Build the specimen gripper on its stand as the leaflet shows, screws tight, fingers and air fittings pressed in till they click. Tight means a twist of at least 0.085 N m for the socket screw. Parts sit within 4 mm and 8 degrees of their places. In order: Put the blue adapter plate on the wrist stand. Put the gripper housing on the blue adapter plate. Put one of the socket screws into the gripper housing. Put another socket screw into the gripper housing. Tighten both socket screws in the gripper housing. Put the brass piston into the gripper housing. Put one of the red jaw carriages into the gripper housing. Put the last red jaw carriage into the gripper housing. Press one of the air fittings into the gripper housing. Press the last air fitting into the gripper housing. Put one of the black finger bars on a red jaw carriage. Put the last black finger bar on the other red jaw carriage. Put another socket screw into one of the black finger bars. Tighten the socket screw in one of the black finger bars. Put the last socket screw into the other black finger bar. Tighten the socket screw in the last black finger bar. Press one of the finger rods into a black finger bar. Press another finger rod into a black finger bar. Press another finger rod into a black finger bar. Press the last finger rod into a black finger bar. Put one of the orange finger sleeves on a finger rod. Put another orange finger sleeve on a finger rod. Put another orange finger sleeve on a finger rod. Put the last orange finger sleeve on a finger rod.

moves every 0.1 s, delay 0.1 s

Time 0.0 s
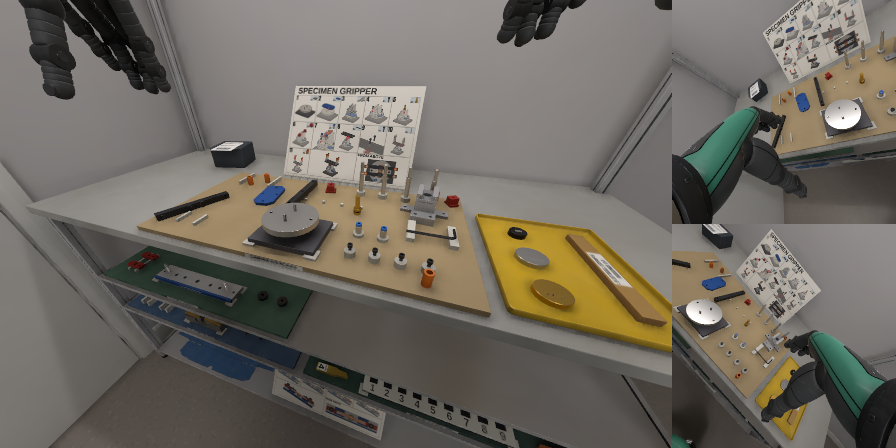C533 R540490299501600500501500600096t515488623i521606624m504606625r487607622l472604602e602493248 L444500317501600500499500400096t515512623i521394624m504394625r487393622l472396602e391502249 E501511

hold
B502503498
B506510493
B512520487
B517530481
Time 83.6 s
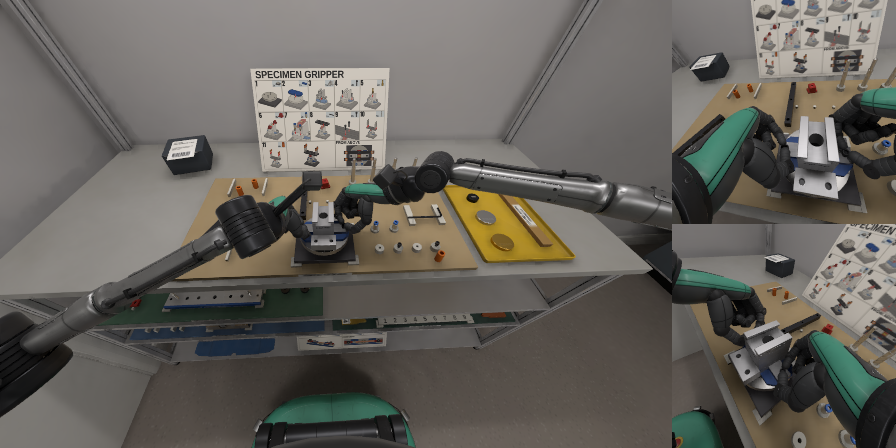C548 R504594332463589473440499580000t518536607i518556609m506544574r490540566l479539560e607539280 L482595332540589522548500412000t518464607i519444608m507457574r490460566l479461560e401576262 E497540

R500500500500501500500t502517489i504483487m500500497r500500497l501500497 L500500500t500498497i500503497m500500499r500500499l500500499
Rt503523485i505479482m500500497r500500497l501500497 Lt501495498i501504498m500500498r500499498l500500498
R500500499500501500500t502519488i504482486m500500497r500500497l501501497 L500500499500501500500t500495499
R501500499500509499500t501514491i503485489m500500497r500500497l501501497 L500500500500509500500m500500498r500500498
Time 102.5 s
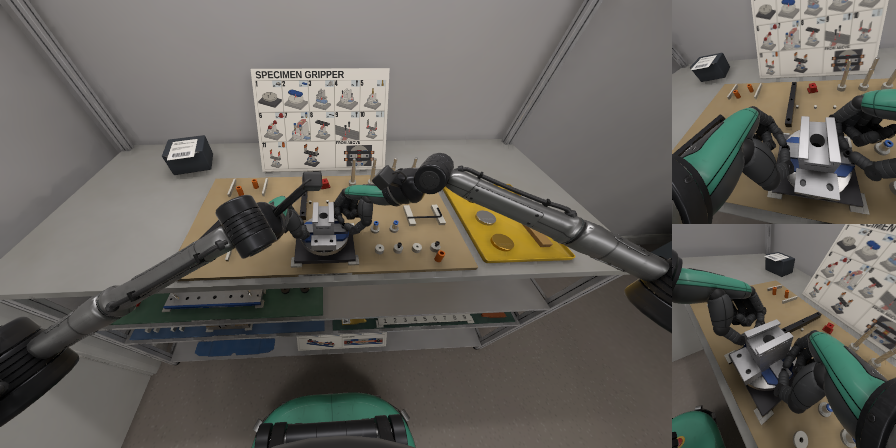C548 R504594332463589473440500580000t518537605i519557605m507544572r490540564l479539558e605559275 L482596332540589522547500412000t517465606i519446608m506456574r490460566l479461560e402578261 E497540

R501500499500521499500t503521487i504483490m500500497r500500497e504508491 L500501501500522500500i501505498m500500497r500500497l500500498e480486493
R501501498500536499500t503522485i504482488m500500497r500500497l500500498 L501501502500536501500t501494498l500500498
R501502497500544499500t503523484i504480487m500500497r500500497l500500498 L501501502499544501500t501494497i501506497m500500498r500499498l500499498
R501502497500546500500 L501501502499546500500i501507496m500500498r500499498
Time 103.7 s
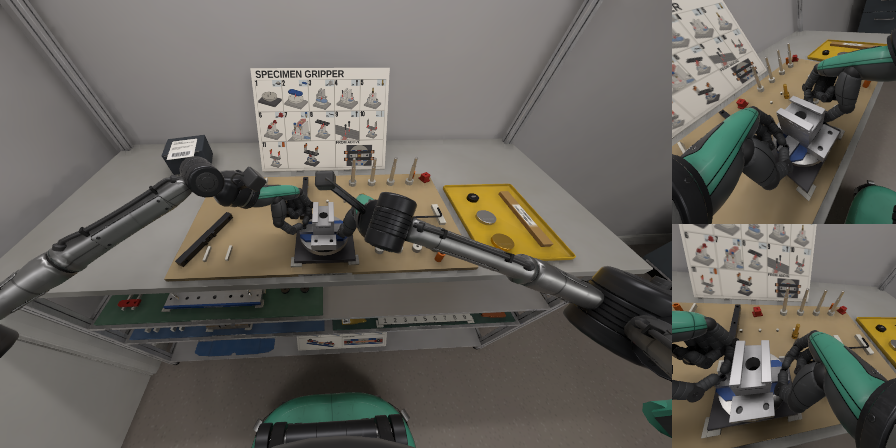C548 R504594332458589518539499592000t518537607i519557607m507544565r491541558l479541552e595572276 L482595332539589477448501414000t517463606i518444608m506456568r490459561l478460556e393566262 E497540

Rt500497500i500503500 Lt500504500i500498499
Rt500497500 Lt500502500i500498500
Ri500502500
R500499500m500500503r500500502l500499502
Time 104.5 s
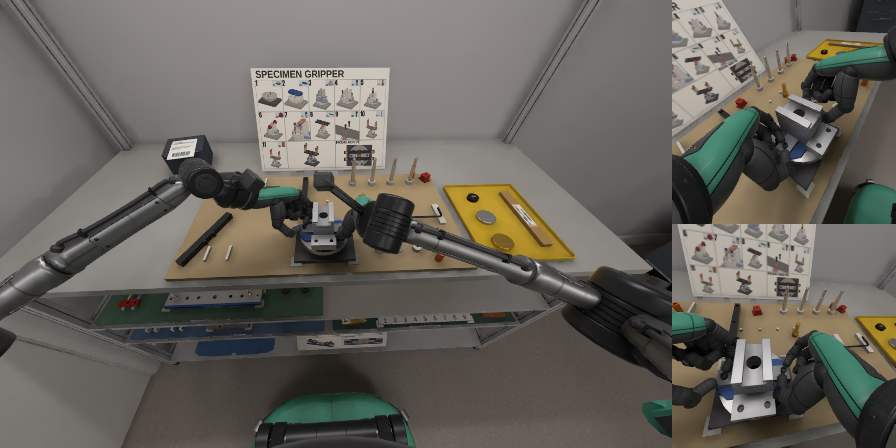C548 R504594331458589518539500592004t518533607i518561607m506543571r491539562l478539556e595572276 L482595331539589477448500414004t518467606i518440608m506456568r490459561l478460556e393566261 E497540

R501500502500463500500m500500502r500500502l500500502 L500501497500463500500i500501500
R501500502500455500500l500500502e530473489 L501500496500455500500
R501499502500453501500 L501499497500454500500
R501498503500455501500t499500500r499501501 L501498498501455500500
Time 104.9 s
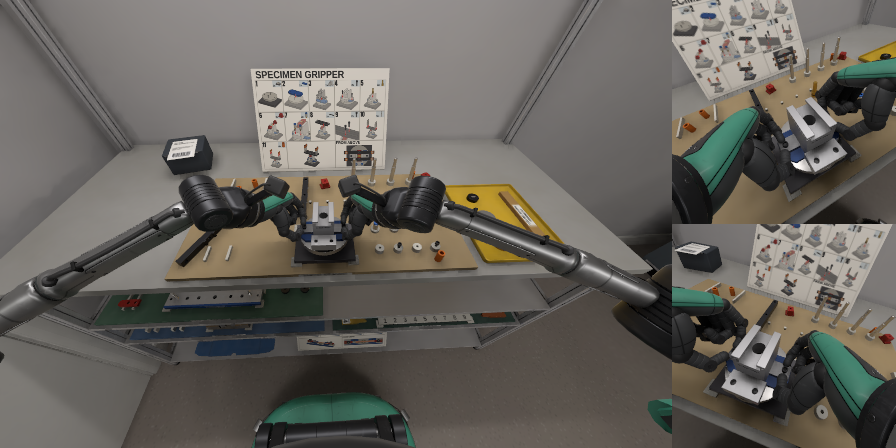C548 R504595331456590494486500599004t518533607i518561607m506543573r491539565l478539559e604565273 L482596331545589498499499400004t518467606i518440608m506456568r490459561l478460556e391568258 E497540

R500498504500458502500t499502499i500501500m500500501 L501499499501457500500t500499500m500500506r500501505l500501504
R499498504500471502500t500505499 L501498500501470500500t500495500
R499498503t500505500 L500499501
Rt500503500
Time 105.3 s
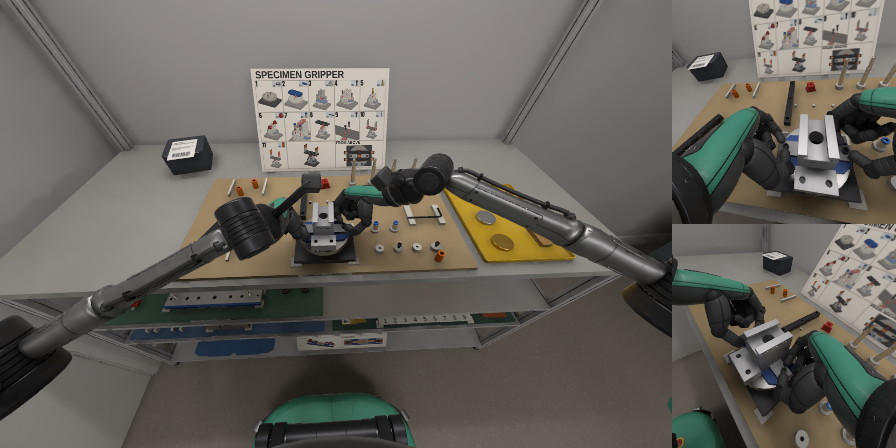C548 R504594332463589473440500580002t518536606i518562608m506543574r490540566l478539559e605560275 L482596331540589522548500412001t518464606i518440608m506457574r490460566l478461559e401577260 E497540

Rt500499499i500498499 Lt500502500i500502499
R499500500t501505496i501493497m500500498r500500498l501500498 Lt500499498i501505498m500500499r500500499l501500499
Rt501502498i501496498m500500497r500500497 L500500501m500500498r500500498l501500498
Rt501503498i501497499l500500498 L500500500500501500500t501497498i501504498m500500497r500500498
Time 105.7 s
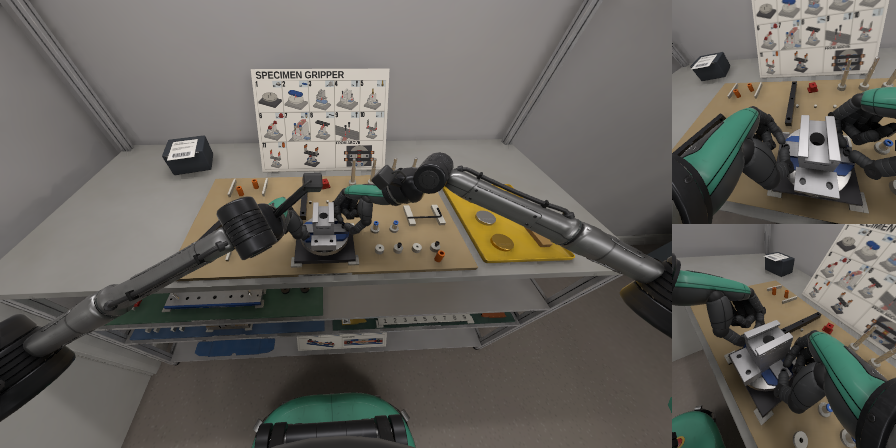C548 R504594332463589473440499580000t518536605i519558606m506543573r490540565l479539558e605560275 L482596332540589522548500412000t517464605i519443607m506457574r490460565l479461559e402577261 E497540

R500500500500502500500t500504499i500498500m500501498r500501498l500501498 L500499500500502500500t501496499i501503499r500499498l500500498
R500500500500515500500t500505498i500497499 L500500501500515500500t501495498i501504498m500500498r500499498
R501501499500531499500t500506498i500496499m500500498 L500501502500532501500t501494498i501505498e474480491
R501501497500541499500t501507497i501495498r500500499 L500501502499542501500t501494497r500500499l500500499
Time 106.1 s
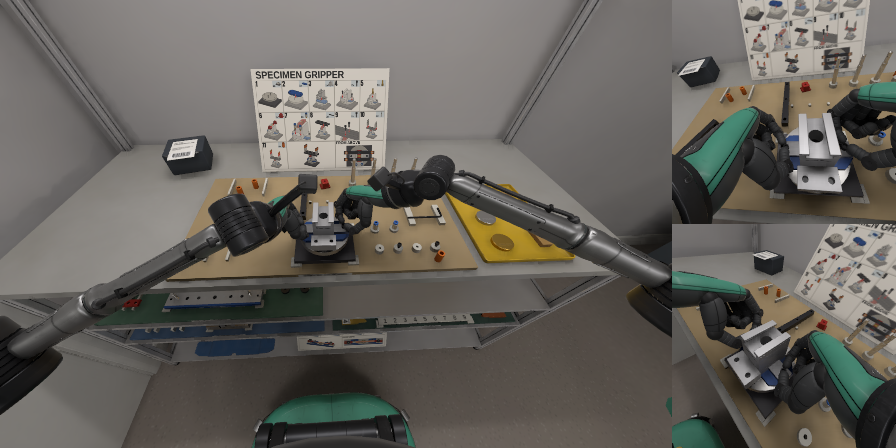C548 R504594332459589479453500588000t518537605i519557606m506544570r490541562l478540556e606560274 L482596332542589515533500406000t517463605i519444607m506456571r490459563l479461557e399576260 E497540

R500501497500546500500t501507497 L500501502499545500500t501493497i501507497m500500499r500500499
R500501497500547500500t501507497i501493497l500500499 L501501502500546499500i501508496
R499501498500547500500t501508496i501492496 L501501502500546499500t501492497m500500499r500500499l500499499
R499500498501534500500t501509495i502491495m500500499r500501499 L501500502500533499500t501492496i501509495m500500499
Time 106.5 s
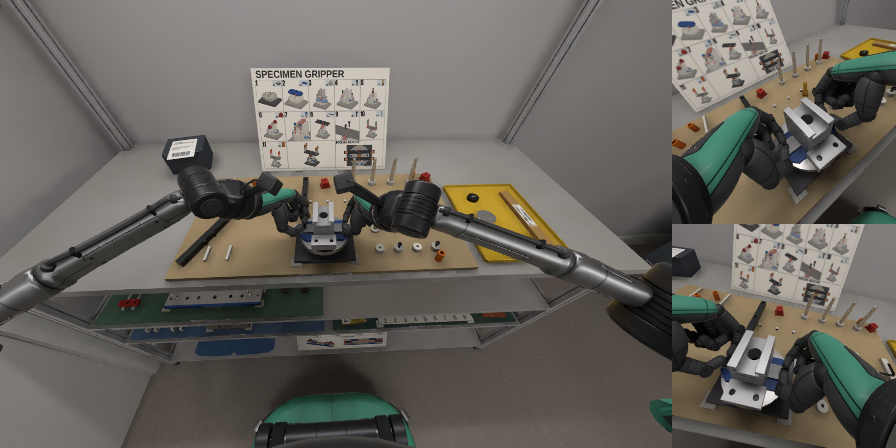C548 R505594332455589508517500598000t518538606i519557607m506543569r490541562l478540556e603565273 L482595332542589485468499405000t517462605i520443607m506456570r490459562l478460556e391566259 E497540

R499500499501515500500i502492496 L501500500500515499500
R499500499500504499500t501504498i501496498r500500499 Lt500496498i500504498
R499500499t500499500i499500500m500500501r500499501 L500501497t500501500i500499500m500500501l500501501
R499500498i499501500
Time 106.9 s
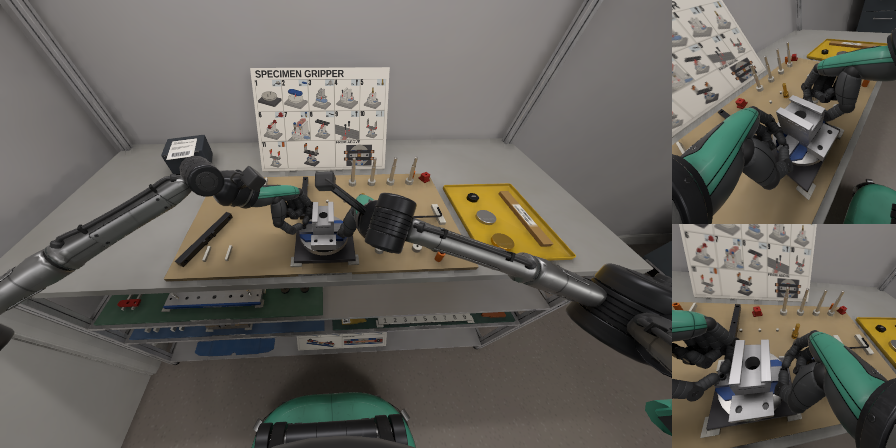C548 R504594332458589519539499592000t518538606i519557607m506543568r490541561l478540555e595571276 L482595332539589476448500415000t517462606i519443608m507456569r490459561l478460555e392564262 E497540

Rt500498500i499502500 Lt500503500i500498500
R499500498500501500500t500497500i500502500 L500501498500501500500t500503500i500498500
Rt500498500
R500500501500487500500 L500501499500487500500i500499500
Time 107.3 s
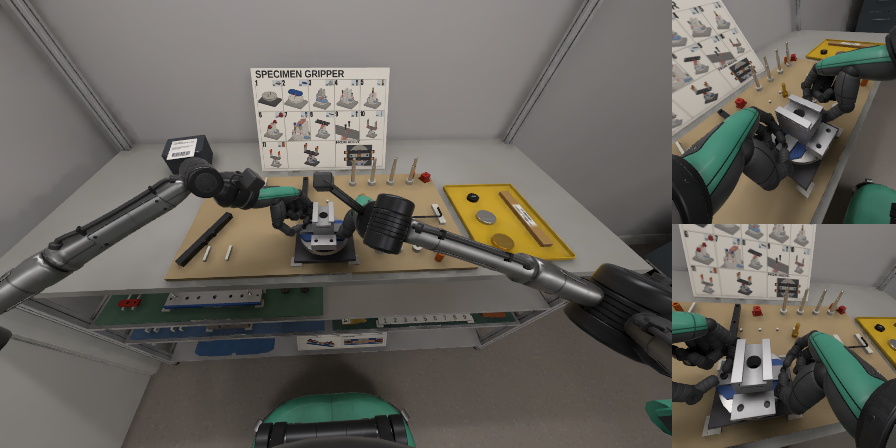C548 R504594331458589519540499592001t518535606i518560607m506543569r490540562l478540555e595571277 L482595331539589476447500415002t517465605i519440608m506456570r490459561l478461556e392564262 E497540

R501501502499468500500e530480488 L499501498500468501500
R502500502499457500500 L500499496500457500500
R502499502500453501500m500500501r500500501l500500501 L501498496500454500500
R501499503500454501500 L501498498501454500500
